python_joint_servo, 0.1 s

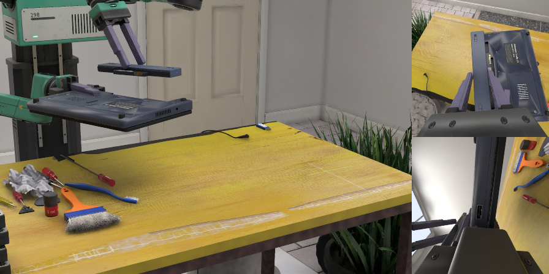R joints -17 20 -31 112 -96 -26 -166, 478 -60 880, 98 17 4, 4 1 -100, 27. L joints 88 20 -71 95 -128 108 85, 496 25 964, 54 20 -82, 36 -93 1, 37. Torso joints 675. Camera 1811 -553 1230, -83 48 -29, 50 87 1
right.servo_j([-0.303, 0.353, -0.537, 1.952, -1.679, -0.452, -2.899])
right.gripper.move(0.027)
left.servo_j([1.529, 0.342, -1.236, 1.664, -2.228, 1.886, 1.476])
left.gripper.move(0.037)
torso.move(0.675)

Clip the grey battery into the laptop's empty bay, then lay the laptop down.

right.servo_j([-0.287, 0.374, -0.546, 1.945, -1.727, -0.476, -2.838])
right.gripper.move(0.000)
left.servo_j([1.530, 0.345, -1.233, 1.670, -2.227, 1.888, 1.477])
left.gripper.move(0.000)
